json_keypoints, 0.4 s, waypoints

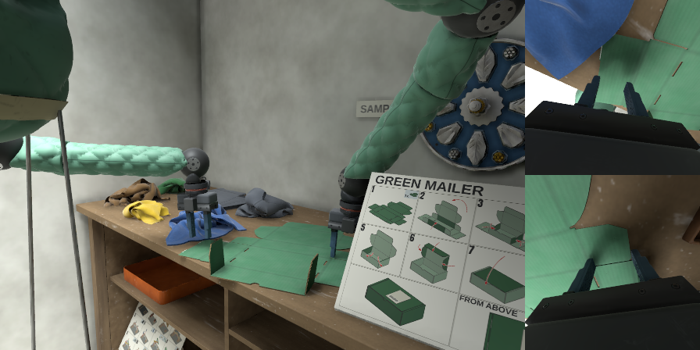R 672 -532 15, 1 7 -100, -18 -98 -7, 65. L 658 -110 47, -1 -7 -100, -18 -98 7, 44. Base. Camera -294 -523 379, 96 23 -15, 23 -97 1
{"right": {"points": [670.2, -539.7, 134.5, 679.5, -490.2, 17.6, 663.9, -573.4, 12.0]}, "left": {"points": [660.0, -100.8, 166.4, 652.5, -141.0, 49.2, 664.3, -78.2, 44.4]}, "base": [0.0, 0.0, 0.000]}

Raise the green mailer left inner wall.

{"right": {"points": [670.5, -540.9, 132.2, 680.0, -491.0, 15.4, 664.3, -574.8, 9.6]}, "left": {"points": [663.4, -88.3, 130.5, 655.4, -127.7, 13.0, 667.5, -65.4, 8.5]}, "base": [0.0, -0.1, -0.001]}
